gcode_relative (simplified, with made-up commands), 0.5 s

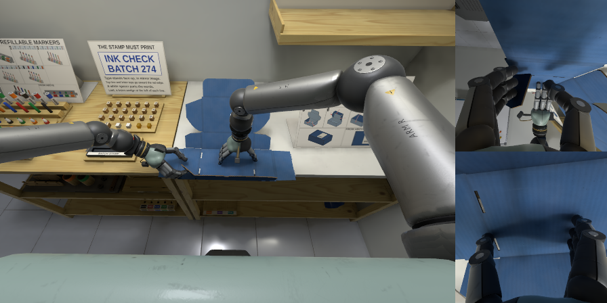R 546 -36 17, 1 1 -100, 3 100 1, 126, tips 0 -76 145, 23 74 147, 0 74 147, -23 74 147. L 493 189 39, -1 -74 -67, 100 -1 1, 45, tips 0 32 145, 23 -30 147, 0 -31 147, -23 -32 147. Base. Head 1 55. Camera 125 3 669, 57 0 -82, 1 -100 0

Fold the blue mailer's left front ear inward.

T1 G91 G1 X0.0 Y0.0 Z0.0 A0.0 B0.0 C0.0 S116.9
T2 G91 G1 X13.7 Y-54.7 Z0.4 A0.0 B0.0 C0.0 S45.0
T2 M100 (ring) 0.0 1.1 0.1
